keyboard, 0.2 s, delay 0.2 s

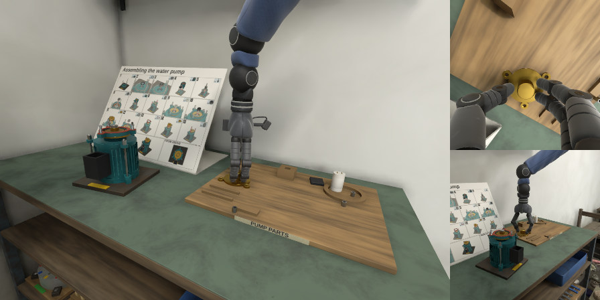R 48 261 616, 0 100 0, 4 0 -100, 41, tips 0 -32 177, 15 31 178, -15 31 178. Base. Camera 303, 1 30 95, 100 -4 0

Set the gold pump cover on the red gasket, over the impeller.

> x12 thumb 0 1 0 index 0 -1 0 middle 0 -1 0
